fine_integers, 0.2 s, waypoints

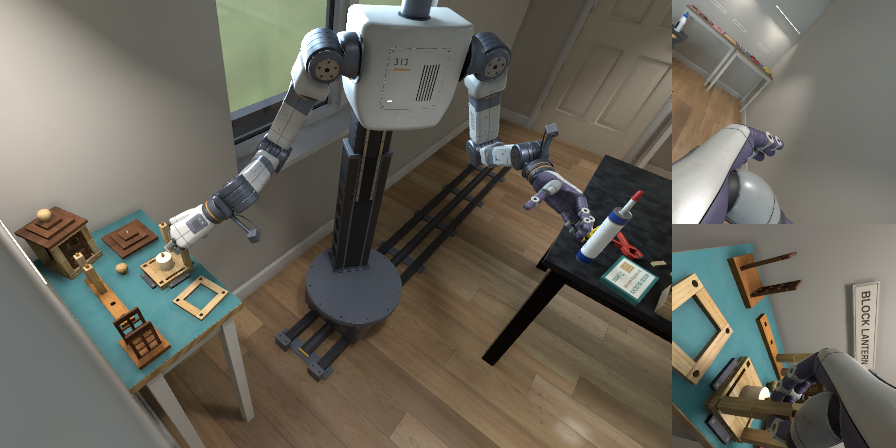R 294 -611 106, -45 -44 -78, 66 -75 4, 12, tips 15 32 124, 24 59 126, 7 59 125, -10 43 56, -22 42 51. L 528 206 319, 69 -71 -13, -72 -69 -1, 96, tips 15 12 123, 21 -106 124, 4 -106 125, -13 -107 122, -28 -104 102. Base. Camera 971 -423 815, -68 21 -70, 22 97 8
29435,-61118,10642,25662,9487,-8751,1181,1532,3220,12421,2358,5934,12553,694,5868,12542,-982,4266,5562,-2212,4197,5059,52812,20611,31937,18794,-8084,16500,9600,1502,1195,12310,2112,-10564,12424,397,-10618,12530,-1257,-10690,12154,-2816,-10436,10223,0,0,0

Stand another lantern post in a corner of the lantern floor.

29440,-61116,10386,25651,9487,-8747,0,1626,4343,12111,2283,5423,12345,637,5240,12281,-992,4244,5608,-2165,4158,5090,52824,20615,31929,18794,-8082,16499,9600,1502,1195,12310,2112,-10562,12425,397,-10616,12531,-1257,-10692,12153,-2815,-10435,10223,2,0,-1
